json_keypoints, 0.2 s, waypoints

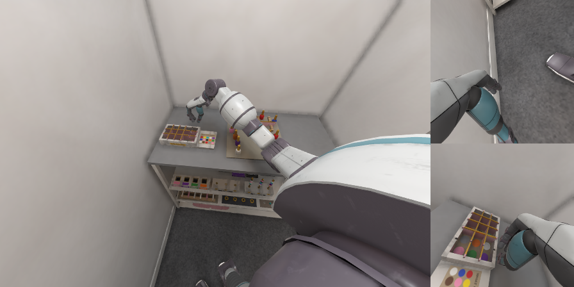R 769 -307 965, 0 4 -100, 79 61 2, 12, tips 21 42 153, 30 74 155, 6 74 154. L 78 366 272, -48 25 -84, -86 9 51, 119, tips 22 14 152, 30 -130 154, 6 -130 154. Base. Head -32 49. Camera 103 -41 1540, 56 -35 -75, -52 -85 0
{"right": {"points": [769.1, -312.2, 1085.0, 755.9, -317.2, 964.7, 781.3, -297.5, 965.4], "thumb": [21.2, 41.7, 153.3], "index": [29.7, 74.2, 154.6], "middle": [6.2, 74.3, 153.9]}, "left": {"points": [135.1, 336.1, 373.3, 18.5, 372.1, 307.5, 137.4, 359.1, 236.6], "thumb": [21.5, 13.6, 151.9], "index": [29.9, -129.7, 153.6], "middle": [5.8, -130.2, 154.5]}, "base": [0.0, 0.0, 0.000], "head": [-0.550, 0.849]}

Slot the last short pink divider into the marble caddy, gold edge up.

{"right": {"points": [746.3, -363.6, 1090.2, 731.9, -366.7, 970.0, 760.7, -351.6, 970.5], "thumb": [21.4, 41.8, 153.2], "index": [29.6, 73.6, 154.6], "middle": [6.2, 74.4, 153.9]}, "left": {"points": [135.1, 336.1, 373.3, 18.5, 372.1, 307.5, 137.3, 359.2, 236.5], "index": [29.9, -129.6, 153.6], "middle": [5.8, -130.1, 154.5]}, "base": [-0.1, 0.0, 0.000], "head": [-0.549, 0.848]}
